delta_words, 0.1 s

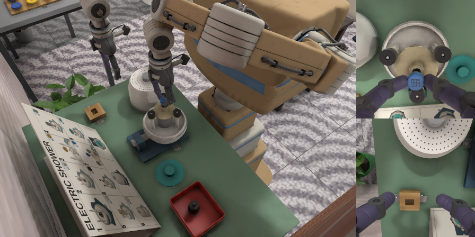R -220 644 678, 0 100 0, 55 0 -83, 50, tips 0 -34 146, 0 33 147. L -46 642 548, 0 100 0, 55 0 -83, 15, tips 0 17 145, 0 -16 146. Base. Camera 831, 0 80 60, 100 0 0

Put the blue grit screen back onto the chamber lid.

R right 0 open 1t500500500i500500500 L down 7 near 1 close 15t500486494i500520491
